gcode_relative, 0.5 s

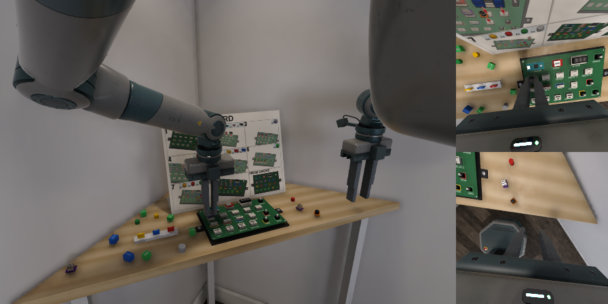R 444 -286 97, 0 0 -100, 0 -100 0, 40. L 598 109 45, 5 0 -100, 1 -100 0, 11. Base. Camera -30 287 449, 89 -33 -32, -35 -94 0

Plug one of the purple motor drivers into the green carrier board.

T2 G91 G1 X-1.3 Y-5.6 Z-3.5 A0.0 B0.0 C0.0 S0.0
